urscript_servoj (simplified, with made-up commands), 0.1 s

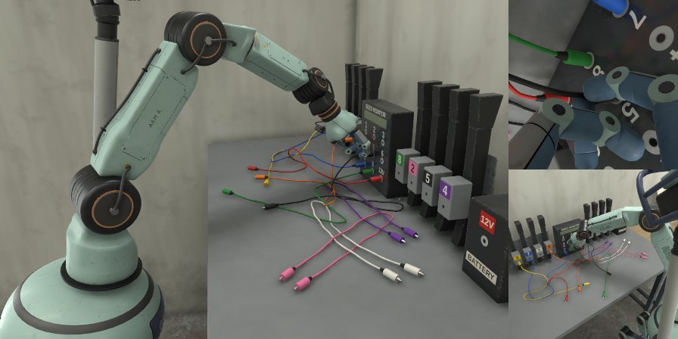R joints -28 21 88 -41 33 57, 605 234 93, 59 -2 -81, 81 -2 59, 15, tips 0 28 102, 7 -4 134, -9 -4 134. Torso joints 140. Base. Camera 199 -788 447, 9 94 -33, 99 -12 -6
servoj([-0.4872, 0.3699, 1.5392, -0.7161, 0.5844, 0.9905])
rq_move(228)
set_thumb([0.000, 0.028, 0.102])
set_index([0.007, -0.004, 0.134])
set_middle([-0.009, -0.004, 0.134])
set_torso([0.140])
set_base([0.000, 0.000, 0.0000])

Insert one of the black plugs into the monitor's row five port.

servoj([-0.4919, 0.3604, 1.5523, -0.7221, 0.5853, 0.9999])
set_index([-0.010, -0.004, 0.122])
set_middle([0.008, -0.003, 0.124])
set_base([0.000, 0.000, 0.0001])
